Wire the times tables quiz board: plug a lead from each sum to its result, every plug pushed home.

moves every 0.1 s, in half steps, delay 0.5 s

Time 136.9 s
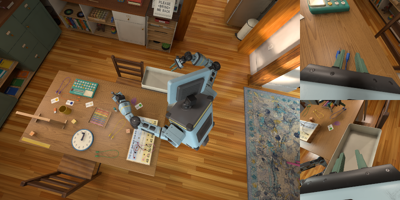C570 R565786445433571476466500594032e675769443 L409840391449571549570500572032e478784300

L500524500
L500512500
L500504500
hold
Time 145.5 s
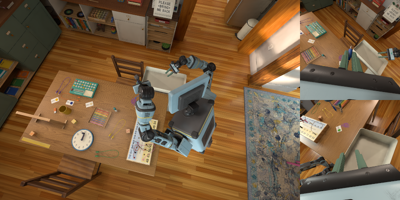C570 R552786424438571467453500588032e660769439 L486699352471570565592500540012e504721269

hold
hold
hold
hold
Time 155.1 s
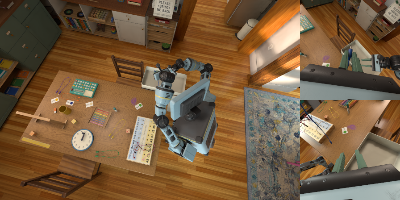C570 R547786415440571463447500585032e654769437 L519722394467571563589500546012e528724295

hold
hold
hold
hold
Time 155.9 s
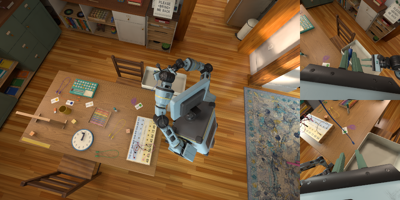C570 R547786415440571463447500585032e654769437 L519722394467571563589500546012e528724295

L498582442468458477500
L502588431466452471500
L503590422468450467500e473522496
L504588417469450463500e463526484
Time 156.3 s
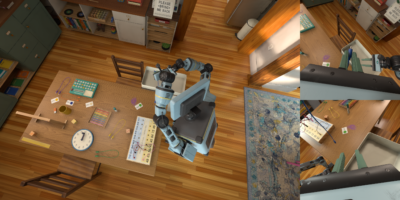C570 R547786415440571463447500585032e654769437 L519724393466573560587500549012e528724295

L505582412474448459500e456520469
L510578411477448457500e451514453
L512570407483448454500e437526440
L512562405486448452500e425552432
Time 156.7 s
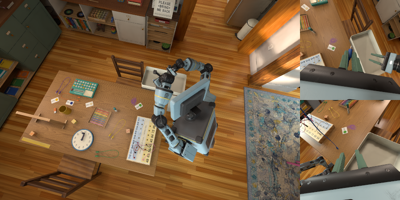C570 R547786415440571463447500585032e654769437 L520741381466588533569499572012e524728295

L512556405490448451500
L512552407496448451500
L513552409500448450500
L513554412506448451500
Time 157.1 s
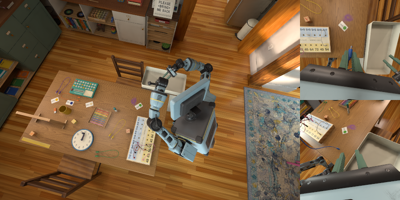C570 R547786415440571463447500585032e654769437 L521759363486599506537500593012e515732289

L511556416512448451500
L509558423516450453500e478584342
L507558430517452458500
L505558434518458465500
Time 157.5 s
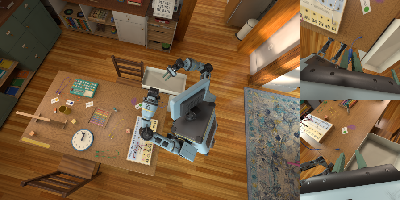C570 R547786415440571463447500585032e654769437 L524771342520598500499500600012e500744271

L502558433517466473500
L500568428510480484500
L499578420505492493500
L501584416
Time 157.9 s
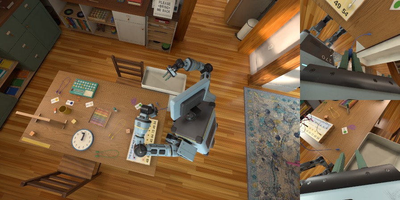C570 R547786415440571463447500585032e654769437 L527783324548585520462500592012e491762241

L501582419
L501572432
L499558446
L499536467
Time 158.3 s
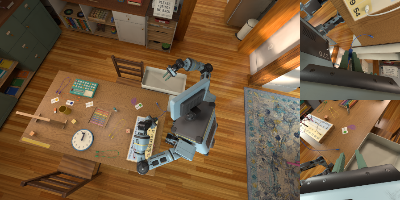C570 R547786415440571463447500585032e654769437 L527795312556572541441500580012e497776211

L500516484
L499506496
L500502500
hold
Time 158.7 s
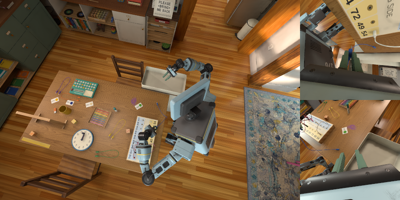C570 R547786415440571463447500585032e654769437 L528814293556570544439500579012e509780193

hold
hold
hold
hold
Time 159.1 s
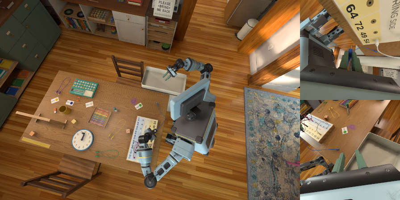C570 R547786415440571463447500585032e654769437 L528819288556570543439500580012e512780189

R495512478502498499500
R490524456503494495500
R489532446510486484500 L499502498
R492532450518478475500
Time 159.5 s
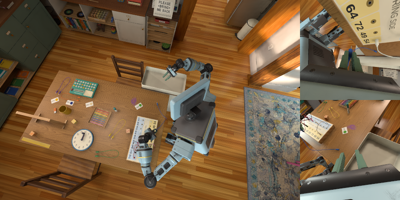C570 R547786415440571463447500585032e654769437 L528819288556570543439500580012e512781189

R494536448524470470500 L500502500
R495540444529464466500 L500502500
R494544443536460465500e388478502 L500502500
R493544444540460467500e384476495
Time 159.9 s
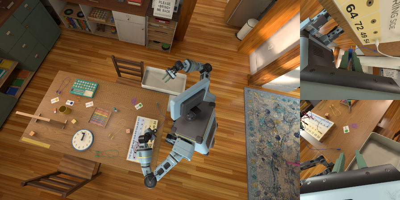C570 R546790409443573463445500583032e652769437 L528819288556570543439500580012e512781189

R491544445541460468500e384474482 L500502500
R492544447542460473500e383480475
R490544451545460476500e385480465 L500500500
R490546454546460480500
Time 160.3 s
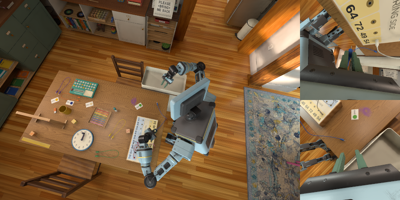C570 R545797399466588467429500570032e635767440 L528819288556570543439500580012e512781189

R487546456548460483500 L500502500
R484546456549460488500e395474436
R484548459549462490500e401452421 L500502500e500496500
R484548462550462495500e406454412 Le500494500
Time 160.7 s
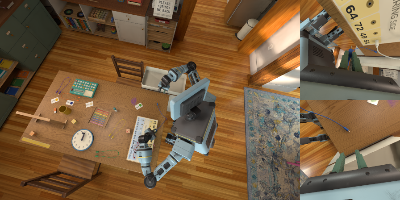C570 R543807386497600494409499542032e610762436 L528820288556570543439500580012e512781189

R485550466548462499500e413466404
R486552470545464501500e423478403 L500502500
R485550476539468504500e435498411 L500502500
R486550480529476504500
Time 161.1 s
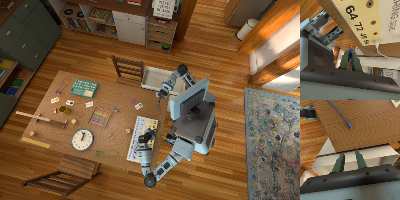C570 R540818376504595531401500514032e586758424 L528820288556570543439500580012e512781189

R491554486517486504500
R496550493507494502500
R500532497 L500500500
hold
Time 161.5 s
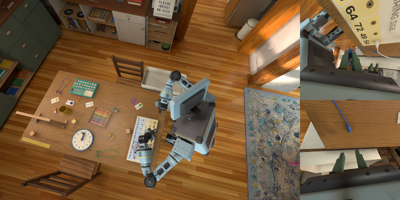C570 R537828370491578562401500486032e567751403 L528820288556570543439500580012e512780189

hold
hold
hold
R497522500500498500500
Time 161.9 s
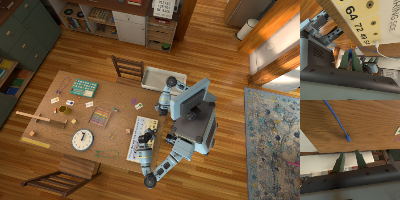C570 R536839367484570569403500477032e559757392 L528820288556570543439500580012e512780189

R497544500
R497550500500498500500
R497544500
R500534500 L500500500
R500524500
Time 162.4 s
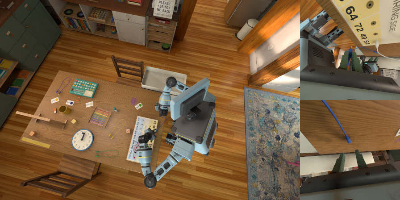C570 R536840367484571569403500477032e559758392 L528820288556570543439500580012e512780189

R500512500
R500504500
hold
hold
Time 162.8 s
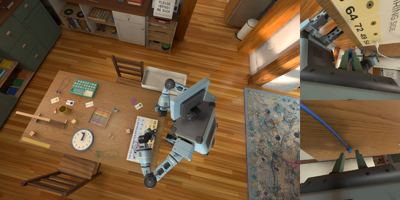C570 R535850367483571569403500476032e557764391 L528820288556570543439500580012e512780189

R501500502
R500500503500500500468
hold
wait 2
R500496500 L500498500
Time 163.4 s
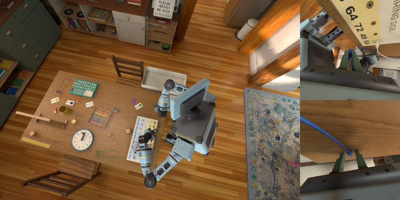C570 R535852367483571569403500476032e556766390 L528820288556570543439500580012e512780189

R500472500497500500500 L497482500
R500442497496502498500 L493464498
R501414492487510497500 L492444496
R502396483479520497500 L489430493
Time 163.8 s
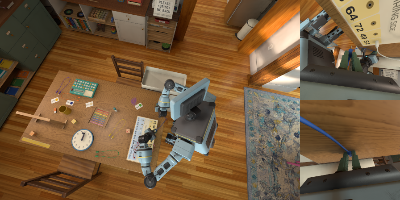C570 R535852367483570569403500476012e556766390 L528820288556570543439500580012e512780189

R502386480469528497500e540432539 L484418493
R501384476463530497500 L481412493
R500380474462532498500 L477412491
R500380472462534501500 L473414489
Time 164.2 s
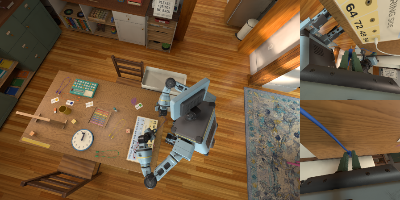C570 R535844367484572567403500477011e558762392 L527815288556570543439500580012e512779189

R495382465461534503500 L464416485e490472510
R490386456461532506500 L458420483e489472515
R486392442462532508500 L448430478e487484516
R480400426462532511500 L440442474e485490520
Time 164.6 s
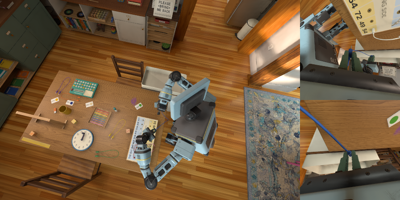C570 R535819362498587550400499497011e566748400 L523797286556571543439500579012e512775189

R472416406463534512500 L428462469e489492515
R466432393463534515500 L422488468e492496512
R462458381466532518500 L423522470e495508507
R459476375465532521500 L431548474e498512501
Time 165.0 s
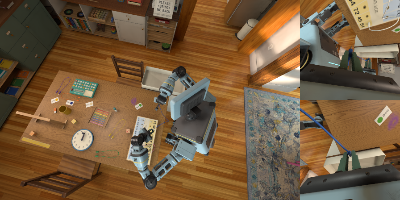C570 R534794354504597523402499522011e574740406 L515780283556571543439500580012e510770191

R456504375467532522500 L445570478
R455524379468534524500e476500458 L459580482
R458554392470534527500e475508464 L471586487
R463578408473534530500e476516471 L477588491
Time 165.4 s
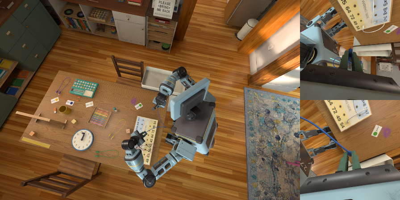C570 R528776333497600495411500546011e573734400 L500774276557570543439500580012e507769194

R468598430474532532500e477518472 L482590494
R474606449477532532500e477520472 L486588496
R479608465480528529500 L492584496
R485606476483526527500 L495582497
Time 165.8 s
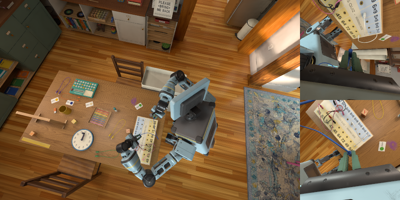C570 R519778307478594475425500566011e567733391 L489789272557570543439500580012e507772194

R490608485487520521500 L496576498
R494610489491512515500 L497570500
R498600494496506508500e473580483 L498560501
R500580497e483556486 L498550501
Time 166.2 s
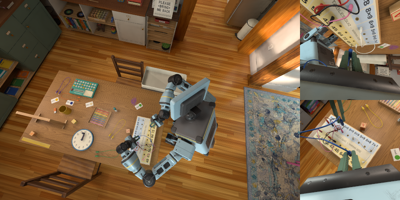C570 R513798293452581467443499582011e562736384 L485808270557570543440500580012e509777193

R500550500e492532496 L500532500
R501520502 L500512500
R501506502
hold
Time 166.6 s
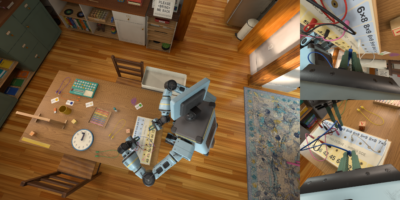C570 R512821289438571467454500589011e555751379 L485824270557570543439500580012e509782193

hold
hold
hold
hold
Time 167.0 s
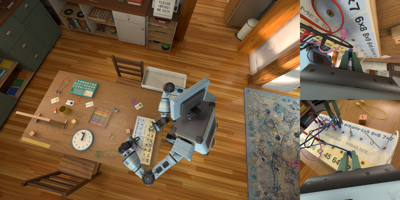C570 R512829289437571468454500589011e553759377 L485829270556570543439500580012e509784193

hold
hold
hold
hold
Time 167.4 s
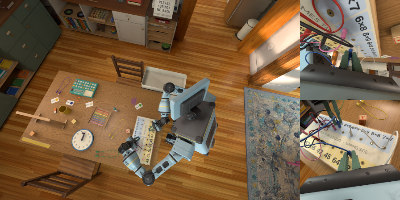C570 R512829289437571468454500589011e553759377 L485829270556570543439500580012e509784193

R500508497502500496500 L500506503497500503500
R501518494504500492500 L497512505495500504500
R502522496502500493500 L498518504
R502520499 L498520501
R500516500 L500518500
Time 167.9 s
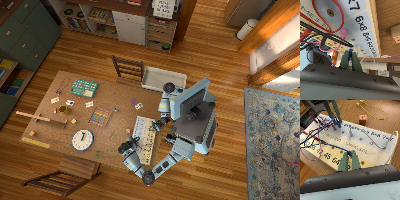C570 R512829289437571468454500589011e553759377 L485829270556570543439500580012e509784193

R500514500 L500514500
R502512499 L500512500
R500510500e499500496 L500510500
R500510500 L500510500
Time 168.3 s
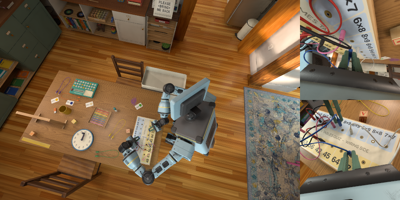C570 R512832288440574469454500589011e552760376 L484831271555572542439500580012e509784194

R500512500 L500510500
R500510500 L500508500
hold
hold
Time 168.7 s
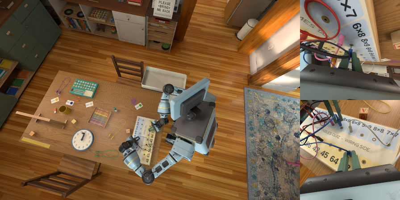C570 R512836288440574469454500589011e552763376 L484835271555572542439500580012e509785194

hold
hold
hold
R501510502 L500508500
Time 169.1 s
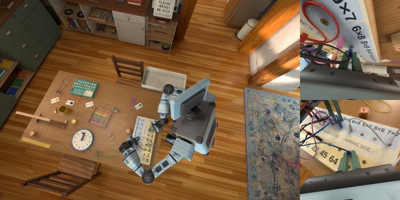C570 R512837288439573469454500589011e552763375 L484836270555572542439500579012e509786194

R501516502 L500514500
R501520502 L500516500
R501524502 L499516498
R501528502 L499518498
R501532502 L499522498
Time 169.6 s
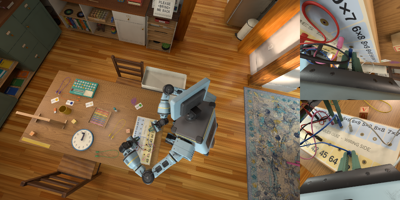C570 R512837288439573469454500589011e552763375 L484836270555572542439500580012e509786194

hold
hold
L499518498
L499520498
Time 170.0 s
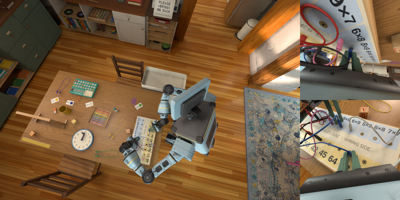C570 R512838288438572468454500589011e552765375 L484837270555572542439500580012e509786195

L499522498
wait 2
R503510500 L499508498
R503498500 L499498498
R503496500 L499494498
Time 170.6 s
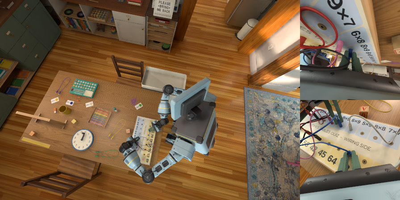C570 R512839288438571468454500589011e551766376 L484838270556571543439500580012e509787195

hold
hold
R502500499 L502500499
hold
hold
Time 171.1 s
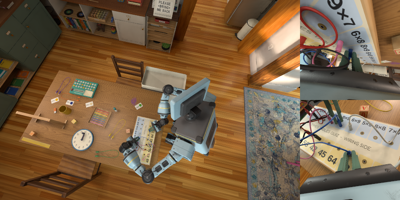C570 R512839288439573468454500589011e552766376 L484838270556571542440500580012e509787195

hold
R503500500500500500510 L500500500499500498510
hold
R500500500
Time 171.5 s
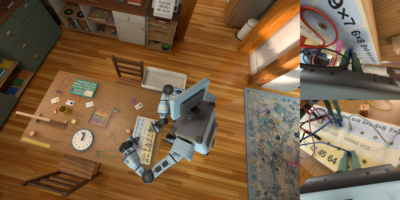C570 R512839288440573469454500589011e552766375 L484838270555572542439500579012e509787194

hold
R505492503 L496494498
R520472512 L487480490
R538450521502498499500 L476466484
R556432527502494496500e521436537 L467454476e497496503
